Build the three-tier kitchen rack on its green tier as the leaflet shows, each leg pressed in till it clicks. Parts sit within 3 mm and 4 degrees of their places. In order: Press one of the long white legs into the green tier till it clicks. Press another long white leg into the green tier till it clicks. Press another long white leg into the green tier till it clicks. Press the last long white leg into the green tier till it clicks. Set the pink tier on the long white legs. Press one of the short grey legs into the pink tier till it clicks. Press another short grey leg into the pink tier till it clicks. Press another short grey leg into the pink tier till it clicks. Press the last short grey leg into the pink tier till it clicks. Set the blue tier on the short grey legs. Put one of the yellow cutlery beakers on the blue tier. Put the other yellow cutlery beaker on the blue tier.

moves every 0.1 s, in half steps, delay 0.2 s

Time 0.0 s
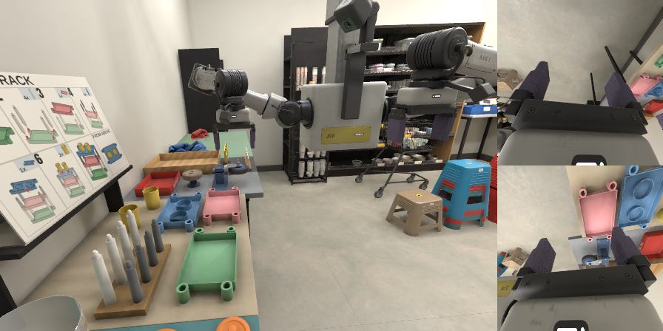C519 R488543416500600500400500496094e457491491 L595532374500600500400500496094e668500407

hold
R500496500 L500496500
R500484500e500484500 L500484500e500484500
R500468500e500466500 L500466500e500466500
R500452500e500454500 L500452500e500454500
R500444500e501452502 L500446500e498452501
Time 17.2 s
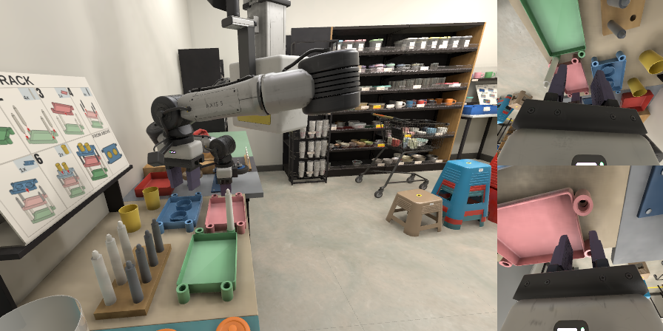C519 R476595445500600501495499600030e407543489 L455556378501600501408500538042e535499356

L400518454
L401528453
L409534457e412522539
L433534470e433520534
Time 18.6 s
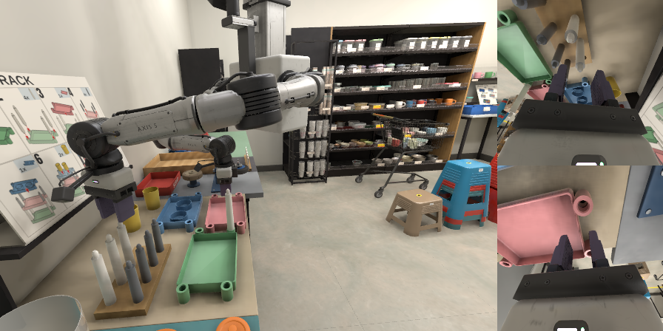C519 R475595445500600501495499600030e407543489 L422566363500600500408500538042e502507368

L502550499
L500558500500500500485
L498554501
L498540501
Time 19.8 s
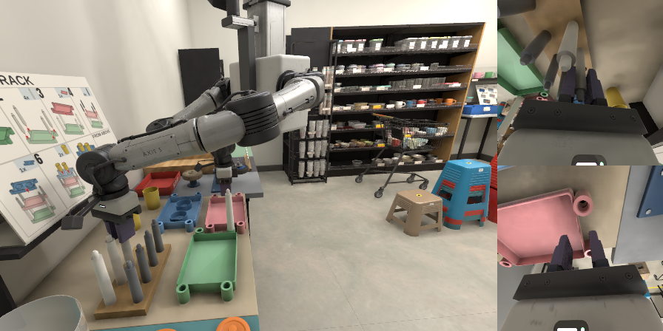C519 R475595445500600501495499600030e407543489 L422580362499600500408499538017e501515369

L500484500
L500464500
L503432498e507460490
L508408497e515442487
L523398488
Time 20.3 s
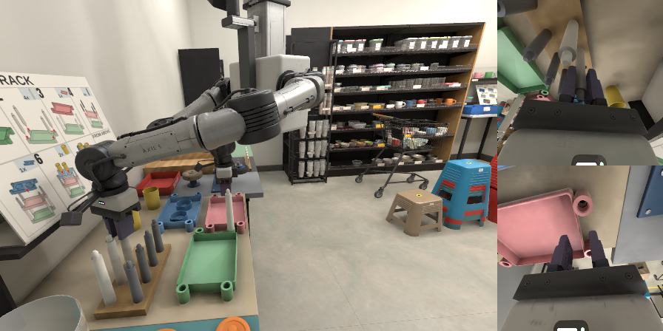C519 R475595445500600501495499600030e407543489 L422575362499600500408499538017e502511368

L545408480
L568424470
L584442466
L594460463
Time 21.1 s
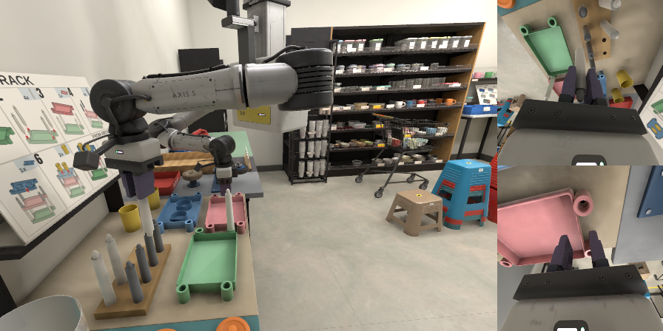C519 R475595445500600500495500600030e407543489 L445548353499600500408499538017e527498358

L602524467
L598542471
L587556473
L570574481e560524504
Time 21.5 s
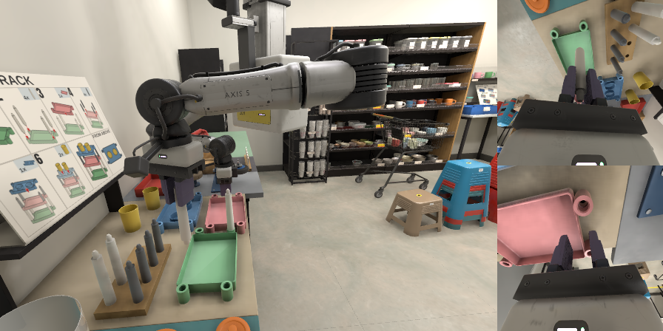C519 R475595445500600500495500600030e407543489 L467550346499600500408499538017e548499354

L552582487e537522503
L529572492
L512550496
L502524499
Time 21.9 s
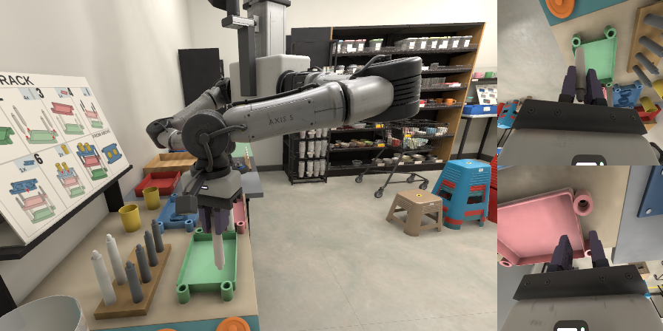C519 R475595445500600500495500600030e407543489 L482564341499600500408499538017e561503355

L500508500
hold
hold
hold
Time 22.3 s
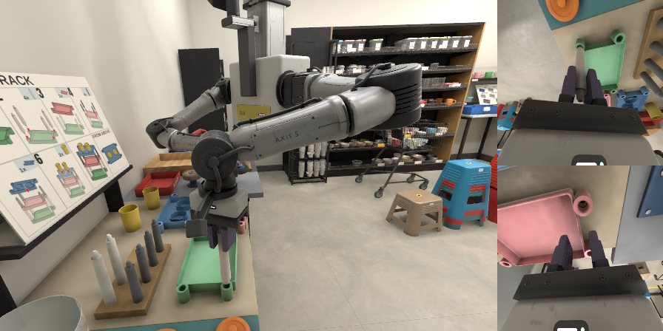C519 R475595445500600500495500600030e407543489 L483571341499600500408499538017e562506355

L500510500
L499520498
L500526500
L500526500
L500526500
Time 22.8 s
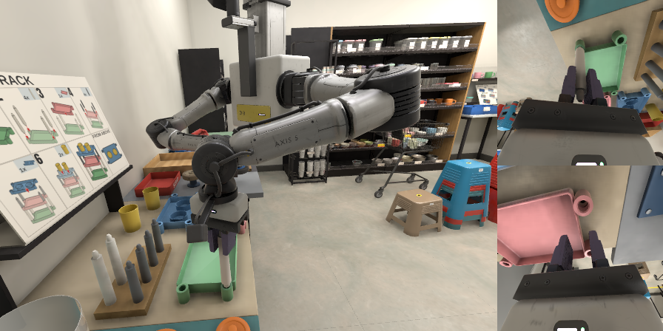C519 R475595445500600501495499600030e407543489 L483574341499600500408499538017e562507355

L500522500
L500518500
hold
hold
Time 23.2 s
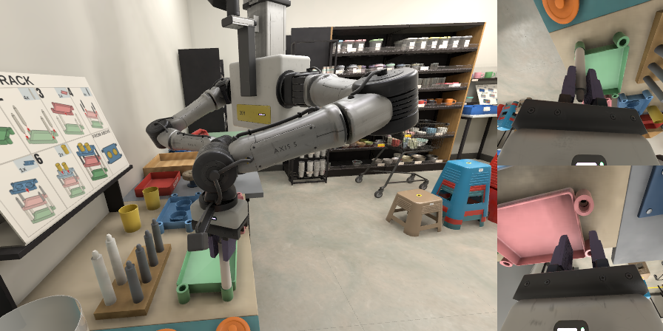C519 R476595444500600500495500600030e407543489 L483577341499600501408499538017e561508355

hold
L501510502500500500525
L501504502
L501502502
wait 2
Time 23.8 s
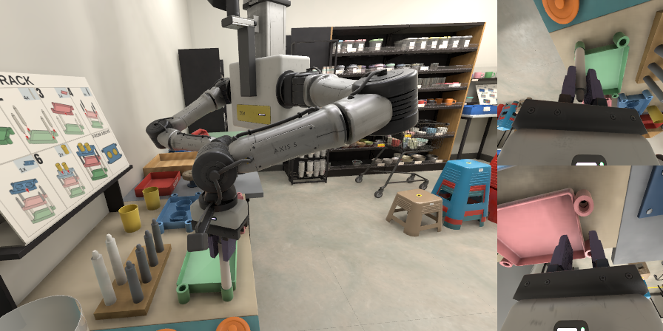C519 R475595445500600500495500600030e407543489 L483577341500600501408499538017e561508355

L499494498
L499480498
L498460501
L497440500
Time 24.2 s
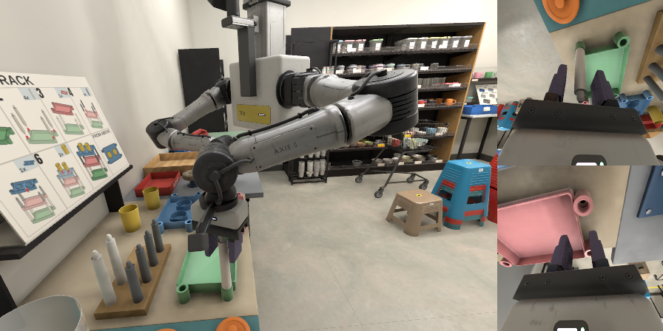C519 R475595445500600500495500600030e407543489 L483577341500600501408499538042e561508355

L490428500
Re502500499 L462432506e470470497
L428444510
L399462514
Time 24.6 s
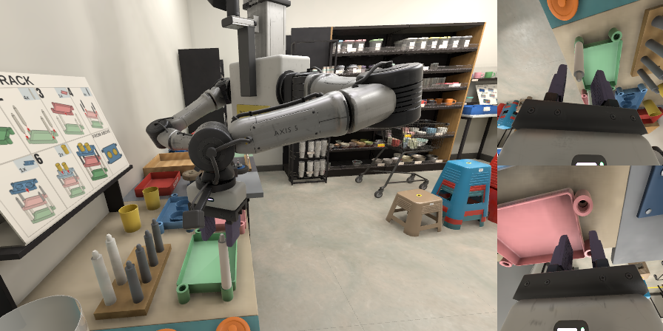C519 R475595445500600500495500600030e407543489 L482565341499600501408499538042e562505355

L389480517
L384494518499500498500
L381504517
L383512516e382506525
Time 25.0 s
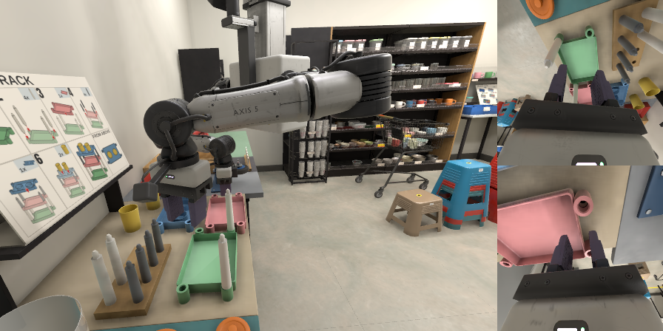C519 R475595445500600501495499600030e407543489 L461557344500600501408499538042e539501355

L384520518e382510535
L387528515e385516542
L395536515500498500500e391526550
L421534511e411522545
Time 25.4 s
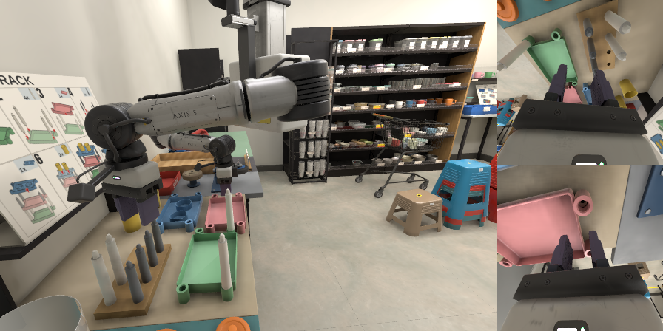C519 R475595445500600501495499600030e407542489 L440559347501600501408500538042e520502359

L450532507e445518533
L480520500e476512515
hold
hold
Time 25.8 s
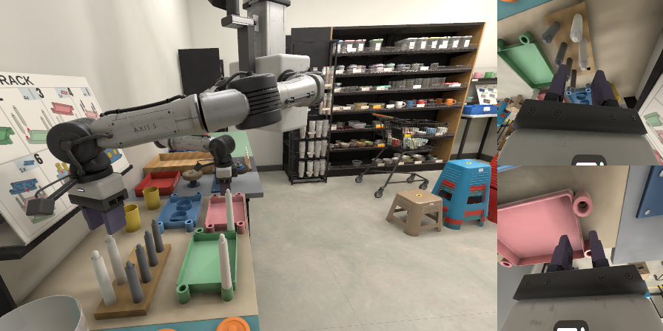C519 R475595445500600501495499600030e407543489 L423566350501600501407500537042e500508369

L499498498
hold
hold
hold
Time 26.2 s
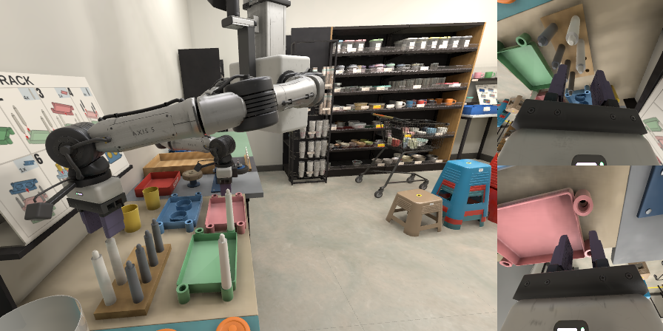C519 R475595445500600500495500600030e407543489 L422566350501600501407500537042e501508369

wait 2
L501514502498502501500
L501530502
L502550503
L500558503500500500485
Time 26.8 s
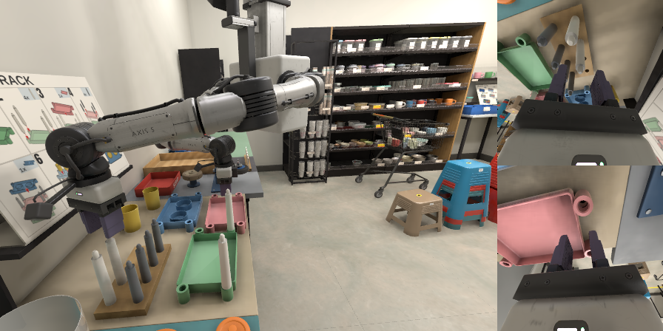C519 R475595445500600500495500600030e407543489 L422568350500600500408500538042e501509369

L498554501
L500538500
L500520500
hold
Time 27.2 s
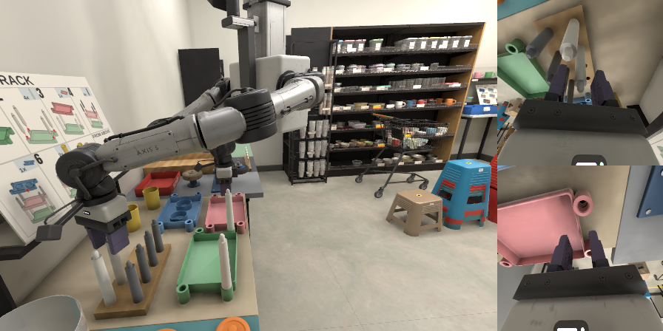C519 R475595445500600501495499600030e407543489 L423579350500600500408500538042e500515370

hold
L500498500500500500481
hold
hold
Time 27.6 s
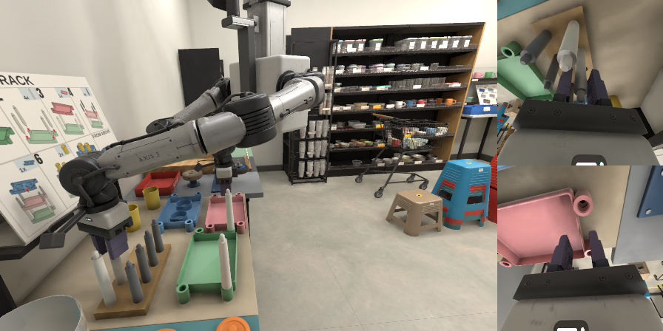C519 R475595445500600501495499600030e407543489 L423580350500600500408500538027e500516371

hold
L500498500
L500484500
L500462500
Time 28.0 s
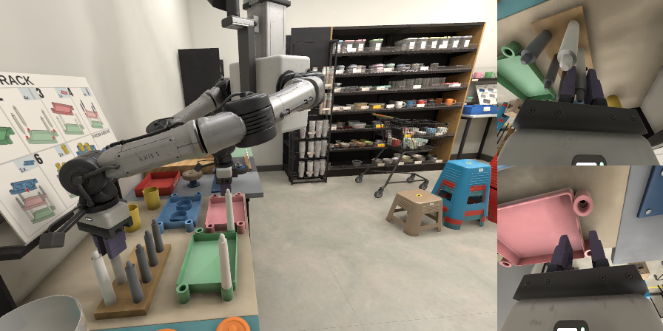C519 R475595445500600501495499600030e407543489 L423580350500600500408500538017e500516370

L500430500
L500406500e512446489
L508392507e518434484
L517398520
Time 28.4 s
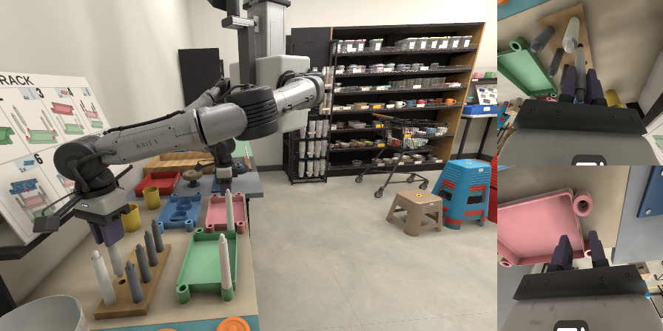C519 R475595445500600501495499600030e407543489 L423567350500600500408500538017e502509368

R500500500 L539416543
L556440563
L568470576
L573494583e567488473
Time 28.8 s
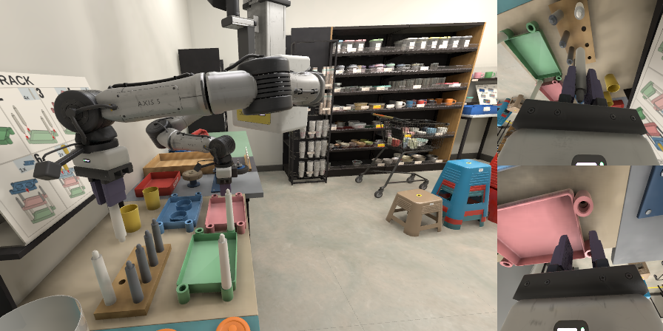C519 R475595445500600500495500600030e407543489 L430549358500600499408500538017e511498363

L573518583e561498478
L572534581e556508481
L569550578e547516486
L564560574
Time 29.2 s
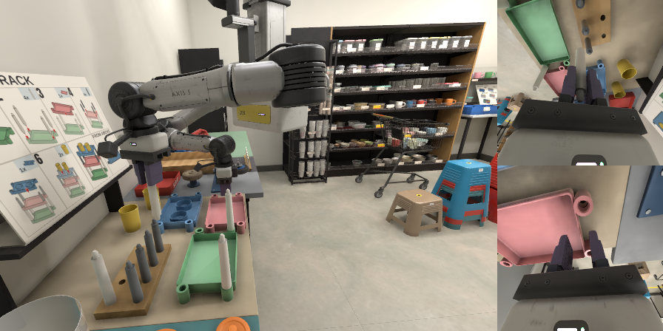C519 R475595445500600500495500600030e407542489 L443550372500600499408500538017e522496359

L557570567
L549574556
L534564540
L521546522
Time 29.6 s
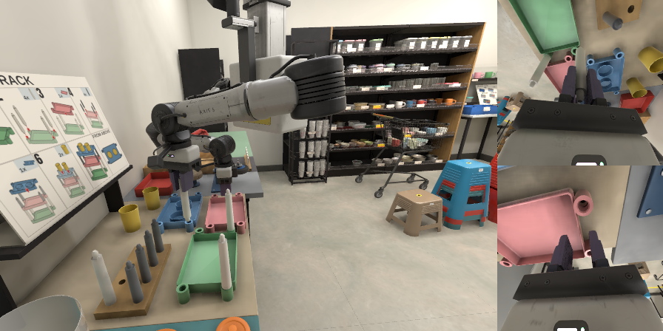C519 R475595445500600500495500600030e407543489 L456565388500600499408500538017e530503357

L509524509
L501510502
hold
hold
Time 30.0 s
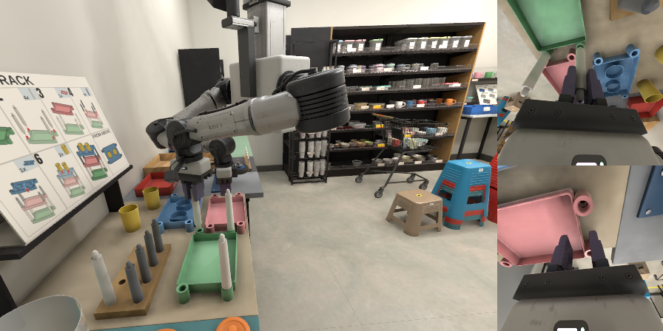C519 R475595445500600500495500600030e407543489 L459571391500600500408500538017e531507357

hold
L500510500
L500520500
L501528502
L501528502
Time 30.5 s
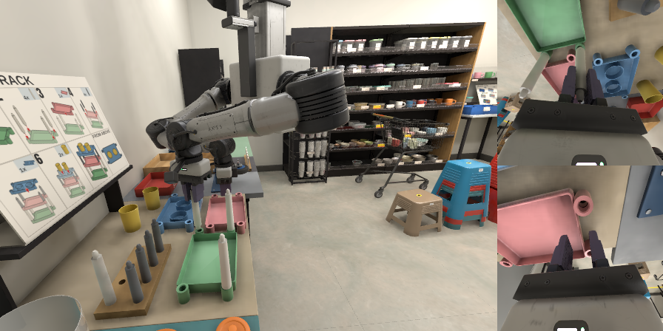C519 R475595445500600500495500600030e407543489 L459573391500600500408500538017e530508357

L500526500
L500522500e494502502
L500518500e500504500
Le498508501
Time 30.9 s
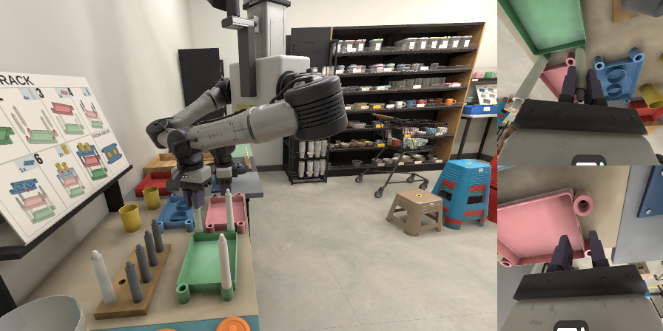C519 R475595445500600500495500600030e407543489 L459577391500600500408500538017e530510357

hold
hold
L502510499500500500525
L502502499
hold
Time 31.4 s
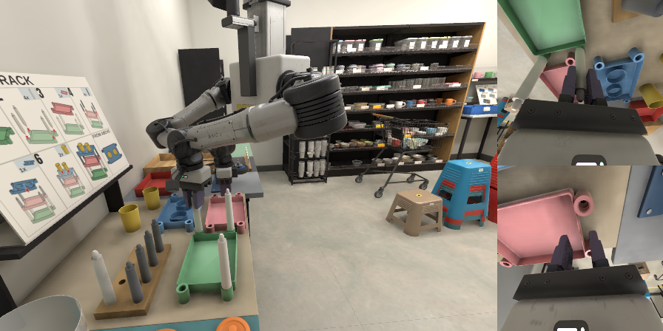C519 R475595445500600500495500600030e407543489 L459577391500600500408500538017e530509357

L500500500
hold
L498496501
L500482500
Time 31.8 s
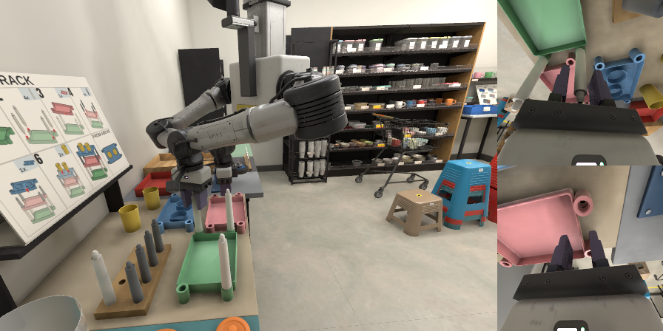C519 R475595445500600500495500600030e407543489 L459577391500600500408501538039e530509357

L500464500
L500446500
L496434495
L485436476
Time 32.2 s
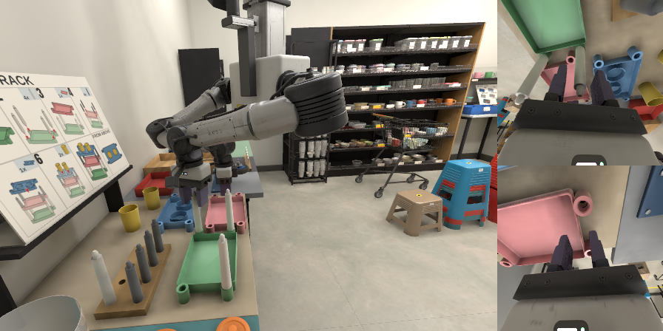C519 R475595445500600500495500600030e407543489 L459572391500600500408500538042e531506357

Re498500501 L469446454e496468501
L453458433e485478503
L444468420e479484505
L441480412e467490509
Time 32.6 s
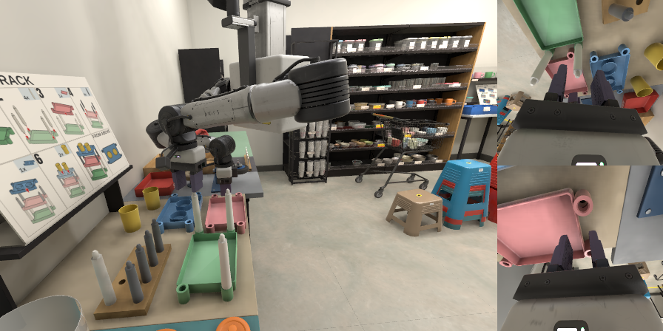C519 R475595445500600500495500600030e407543489 L456561387500600500408500538042e531501357

L439488410
L440496408
L440504408
L439514410
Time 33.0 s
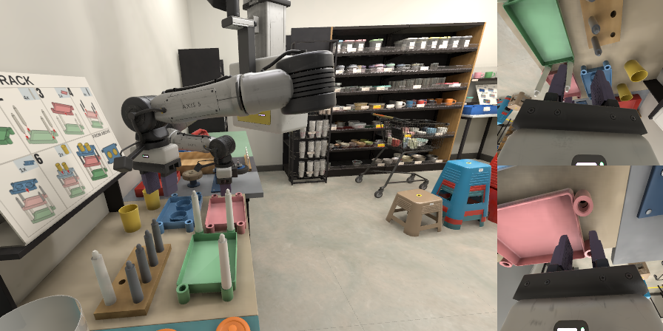C519 R475595445500600500495500600030e407543489 L442556367501600500408500538042e522500359

L439522410
L442532414498500501500e426524537
L447538420e417528546
L462538441498500501500e432530542
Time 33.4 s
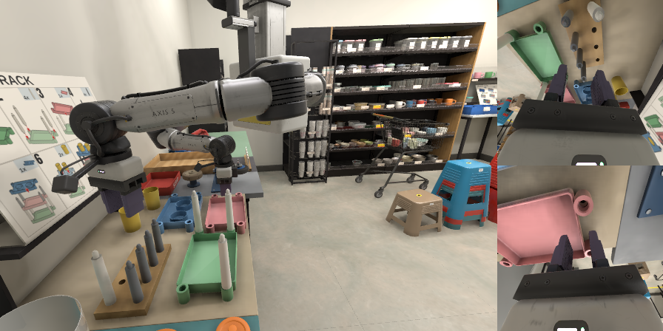C519 R475595445500600500495500600030e407543489 L430559348501600501408500538042e507504365

L478534467e454524531
L491520484
hold
hold
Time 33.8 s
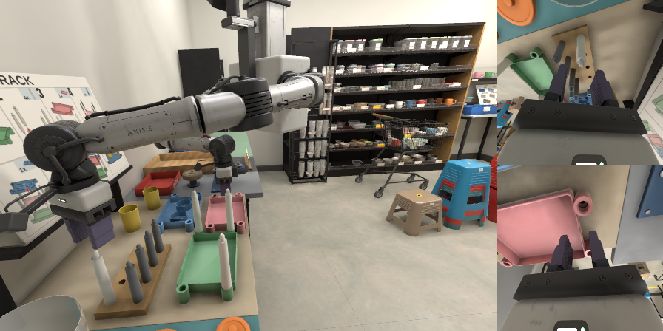C519 R475594445500600500495499600030e407543489 L424565338500600501408500538042e498508371

hold
L500502500
hold
hold
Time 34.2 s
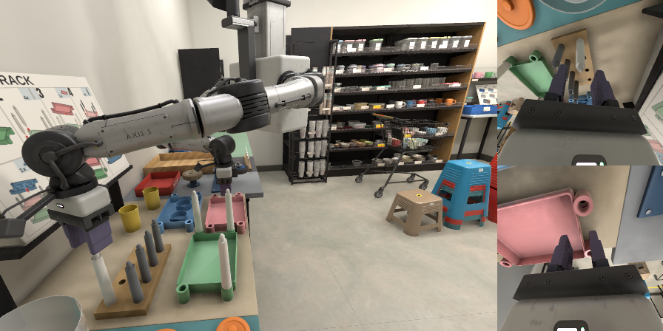C519 R475595445500600501495499600030e407543489 L423566337500600500408500538042e497509372

hold
L500514500
L498530501
L498550501
L498560501500500500485
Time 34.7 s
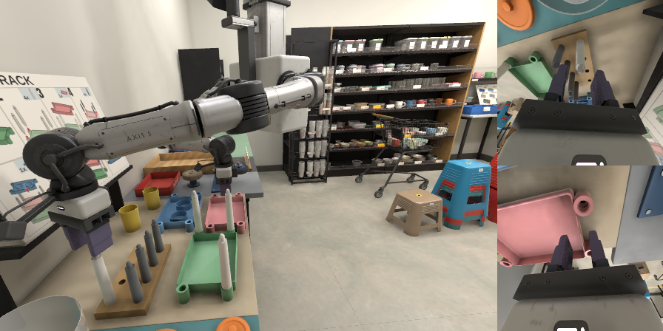C519 R475595445500600500495500600030e407543489 L423569337500600500408500538042e496511372

L500556500
L500540500
L502520499
hold
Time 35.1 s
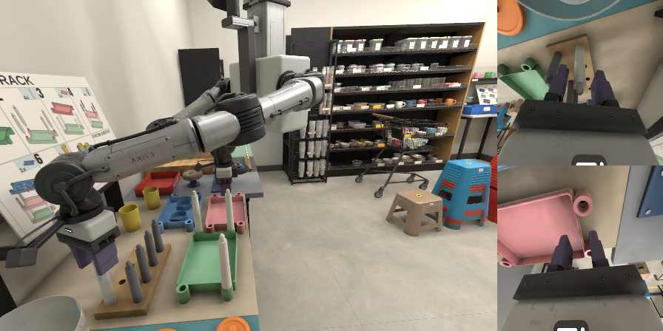C519 R475595445500600501495499600030e407543489 L423579338500600500408500538041e494517375

hold
L500500500500500500481
hold
hold
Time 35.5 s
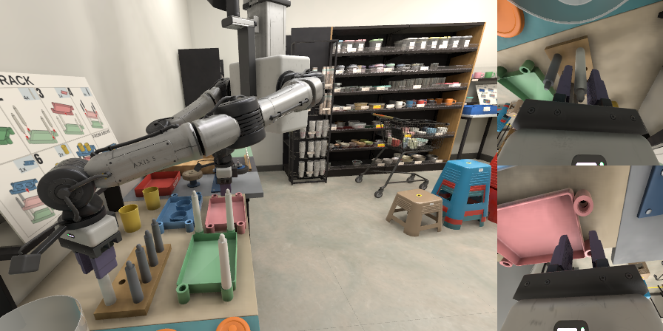C519 R475595445500600500495500600030e407543489 L423580337500600500408500538018e494517375

hold
L500498500
L500482500
L500462500
L499430498
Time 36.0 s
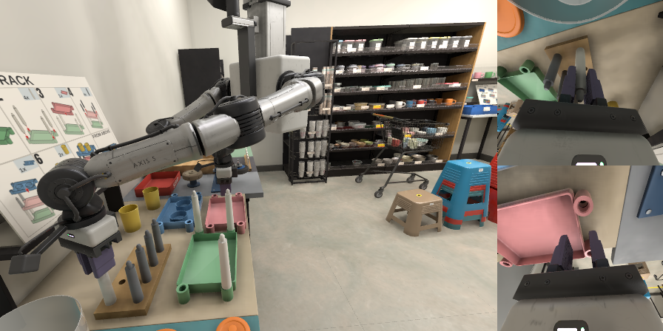C519 R475595445500600501495499600030e407543489 L423580338500600500408500538017e494517374

L502406496
L515394489e525434477
L531398485
L559416486
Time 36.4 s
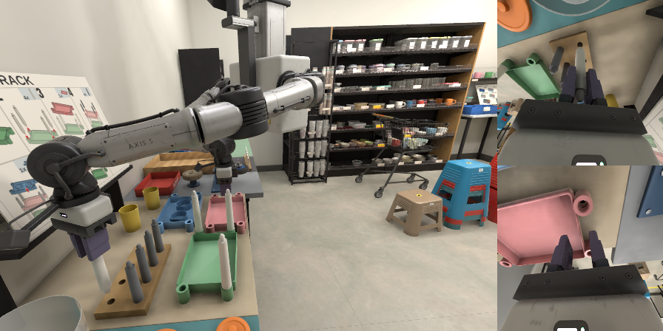C519 R475595445500600501495499600030e407543489 L423567337500600500408500538017e497511372

L584440493
L601470503
L607498514
L598532522e612506467
